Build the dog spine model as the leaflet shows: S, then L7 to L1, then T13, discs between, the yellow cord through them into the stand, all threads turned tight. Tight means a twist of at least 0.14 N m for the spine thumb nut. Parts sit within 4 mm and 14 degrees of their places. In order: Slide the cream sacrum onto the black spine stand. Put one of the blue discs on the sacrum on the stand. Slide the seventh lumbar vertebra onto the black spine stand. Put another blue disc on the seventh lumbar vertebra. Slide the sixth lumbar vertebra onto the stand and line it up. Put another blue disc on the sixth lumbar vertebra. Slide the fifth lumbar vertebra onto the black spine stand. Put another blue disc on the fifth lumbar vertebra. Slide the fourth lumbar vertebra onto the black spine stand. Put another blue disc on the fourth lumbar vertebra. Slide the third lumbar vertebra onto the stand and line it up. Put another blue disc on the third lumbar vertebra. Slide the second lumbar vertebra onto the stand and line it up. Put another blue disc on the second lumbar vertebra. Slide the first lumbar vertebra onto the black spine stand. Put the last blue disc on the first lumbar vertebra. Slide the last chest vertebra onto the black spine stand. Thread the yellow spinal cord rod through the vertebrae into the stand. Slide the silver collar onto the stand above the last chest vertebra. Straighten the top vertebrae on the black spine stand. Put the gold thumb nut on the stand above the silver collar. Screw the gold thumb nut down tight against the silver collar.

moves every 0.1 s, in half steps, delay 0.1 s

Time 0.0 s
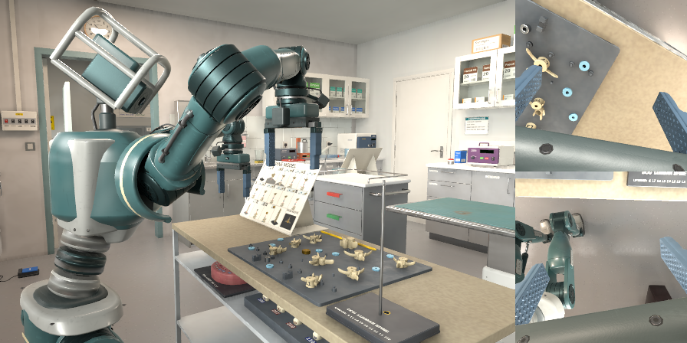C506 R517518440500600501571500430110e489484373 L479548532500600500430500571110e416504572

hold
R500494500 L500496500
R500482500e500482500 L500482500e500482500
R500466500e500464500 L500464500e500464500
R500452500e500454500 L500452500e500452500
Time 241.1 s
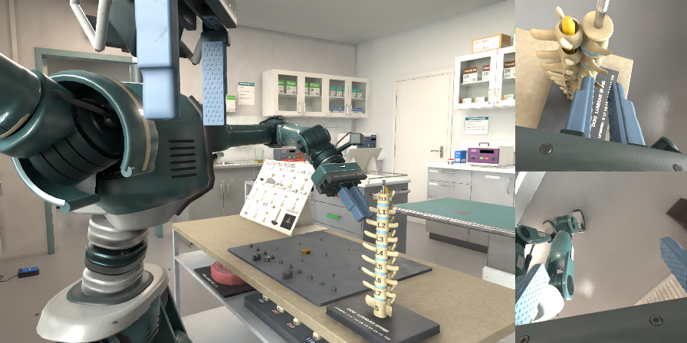C506 R489499319501600500487501401110e417465301 L553543427539571442417501445016e513499531

B501501555
B501501565
B501501571
B502501573
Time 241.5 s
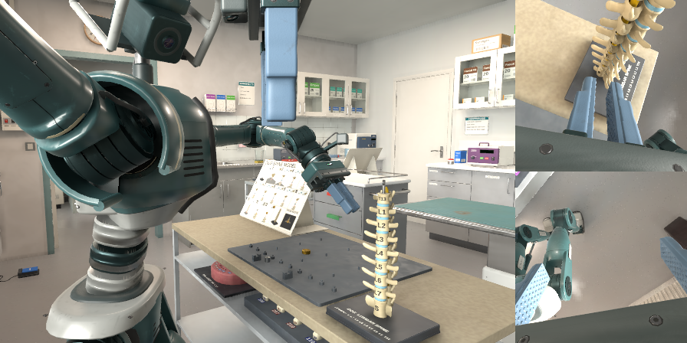C506 R506499329500600500504500400110e436465299 L551543447549571449427501431013e496499542

B502501572
B501501568
B501501560
B501501549
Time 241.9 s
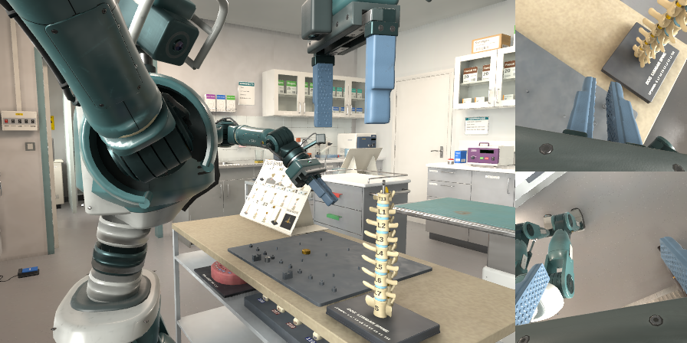C506 R525499346500600500525500403110e463464302 L544544470558571460443500418013e471499552

B501500534
B500500518
hold
hold
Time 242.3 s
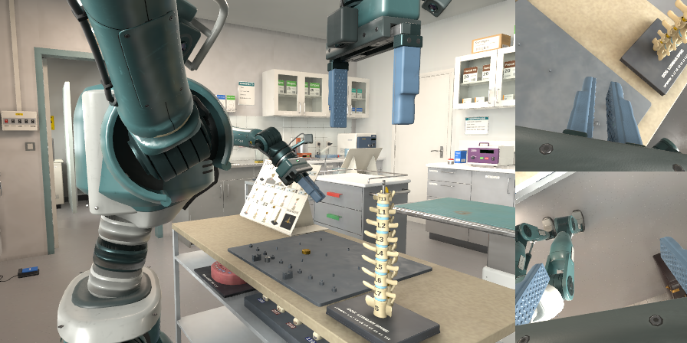C506 R531499354500600500533500406110e476464306 L540544479561571465450500413013e457499555

hold
hold
L486514511500506500529
L469530525500514500500
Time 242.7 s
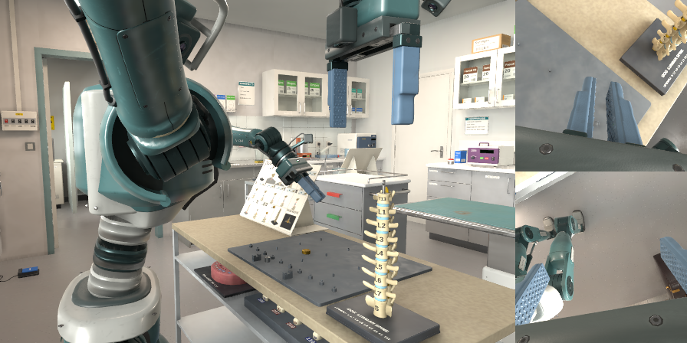C506 R531499354500600501533500406110e476465306 L540544479561571465450501414014e457499555

L450546540500522500500
L439556549500528500500
L433562554500532500500
L433564557500532500500
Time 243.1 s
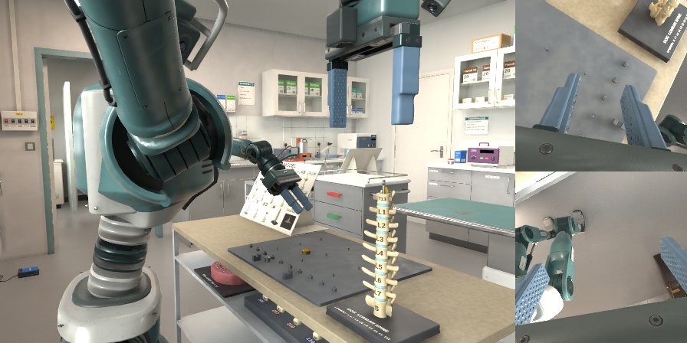C506 R531499354500600501533501406110e476465306 L529554488554571455436500423042e443502558

L434566553500532500500
L438564550500532500500
L442564546500530500500
L449564541500528500500
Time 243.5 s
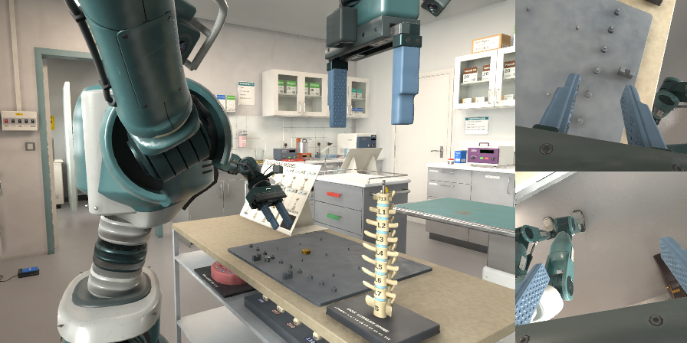C506 R531499354500600501533501406110e476465306 L516566498543571445422499438042e427506559

L456568535503526500500
L466568528503522500500
L478560515500516500500
L489548506500510500500
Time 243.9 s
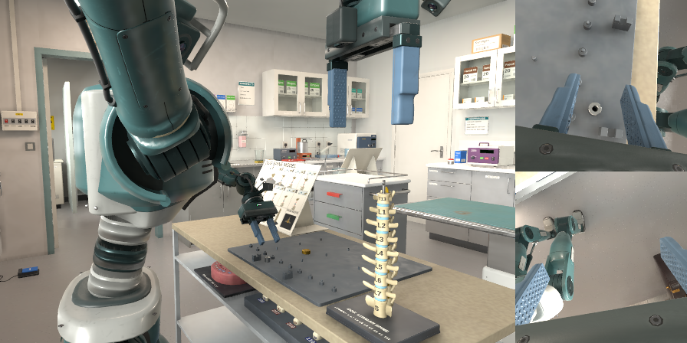C506 R531499354500600501533501406110e476465306 L506581506532571437411499454042e423508559

L498528501
hold
hold
hold
L498514501500502500497
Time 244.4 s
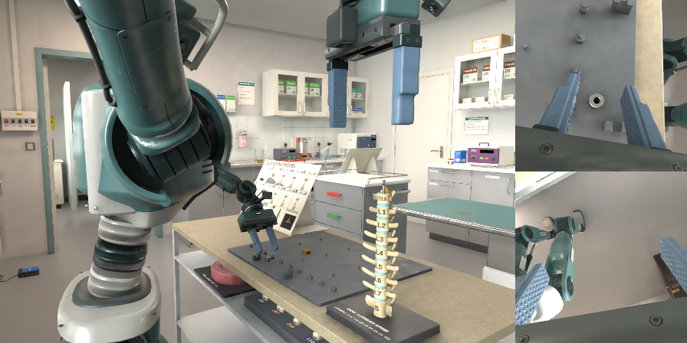C506 R531499354500600501533500406110e476465306 L506586506530571436410499457042e426510559

L498528501
L500530500500500500497
L500522500e513504500
L500510500500500500497e508498501
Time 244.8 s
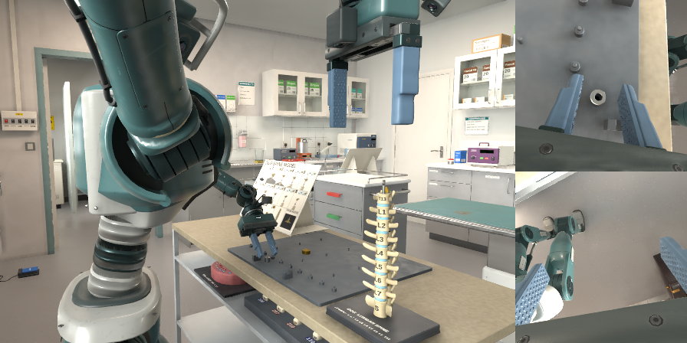C506 R531499354500600501533500406110e476465306 L506591506530571436409499458036e427512559

hold
L500500500500500500497
hold
L500500500500500500497
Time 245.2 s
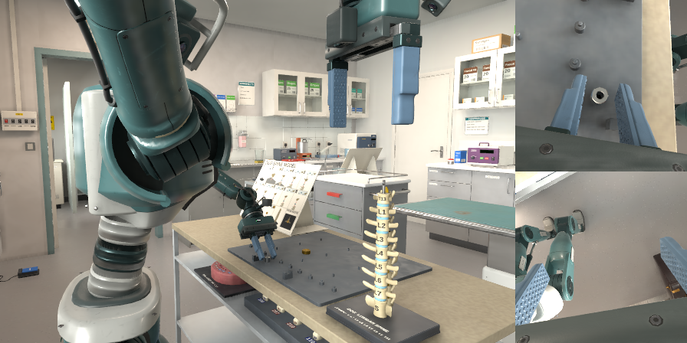C506 R531499354500600501533500406110e476465306 L506592506530571436409499458030e428512559

L500500500
L500500500500500500497
hold
L500500500500500500497
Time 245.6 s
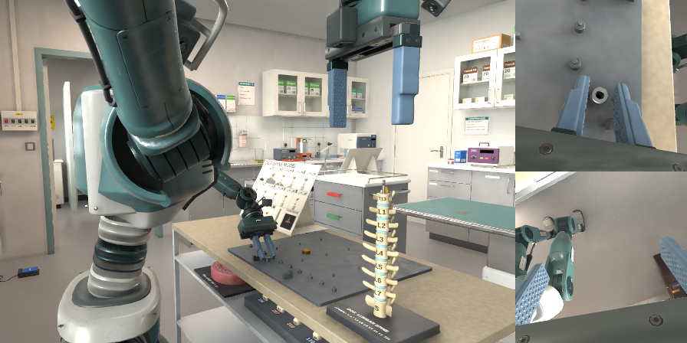C506 R531499354500600501533500406110e476465306 L506592506530571436409499458024e428512559

hold
L500500500500500500497
hold
L500500500500500500497
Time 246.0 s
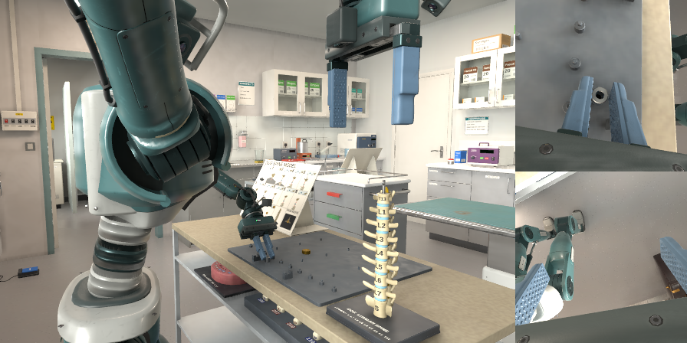C506 R531499354500600501533500406110e476465306 L506592506530571436409499458018e428512559

hold
L500500500500500500497
hold
L500500500500500500497
L500496500500500500497
L500478500
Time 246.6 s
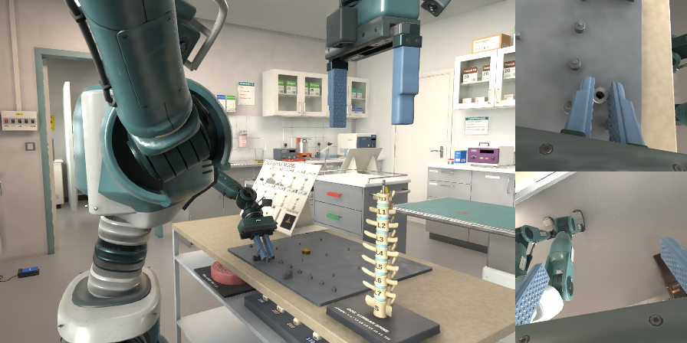C506 R531499354500600501533500406110e476465306 L506592506530571436409499458015e428512559

L502456499500500500497
L507434489500498500500
L514422479500496500500
L524420466500492500500
